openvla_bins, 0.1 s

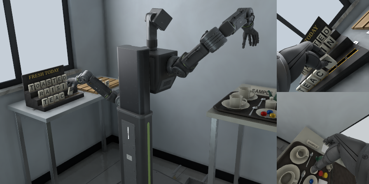R 609 -260 1635, 2 95 32, 70 -24 67, 81, tips 13 -10 103, 18 89 104, 3 90 105, -11 90 102, -24 88 86. L -487 -26 2112, -42 78 46, 71 60 -38, 6, tips 12 -29 104, 19 -47 105, 6 -47 105, -9 -36 47, -18 -35 43. Base. Camera 713, -3 -95 -32

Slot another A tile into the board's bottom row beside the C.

128 128 128 128 128 128 255 128 128 128 128 128 128 128 128 128 128 128 128 128 128 128 127 129 127 128 128 128 0 128 128 128 128 128 128 128 128 128 128 128 128 128 128 128 128 128 128
